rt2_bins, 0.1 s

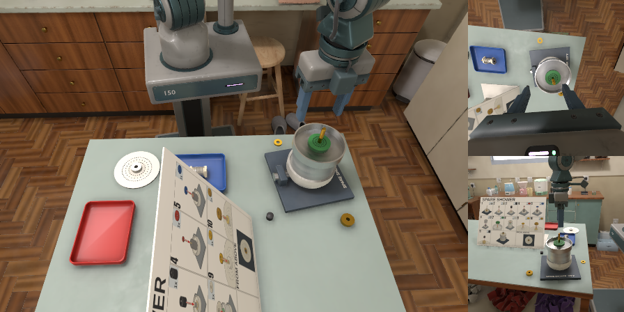R 518 223 226, 1 -1 -100, -3 100 -1, 65. Base. Camera 892 -24 627, -59 13 -80, 20 98 1

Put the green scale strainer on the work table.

0 129 132 123 128 128 128 104 128 128 128
